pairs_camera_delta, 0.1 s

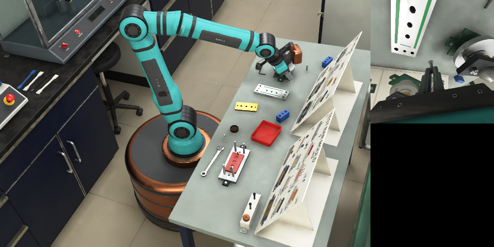R 468 -211 2010, 60 52 61, -14 -69 71, 6. Camera 1370, -13 -71 -69

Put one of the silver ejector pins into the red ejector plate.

position x=-33 y=+16 z=-53 rotation rx=+1.1 ry=+9.1 rz=+8.8 grip=-6
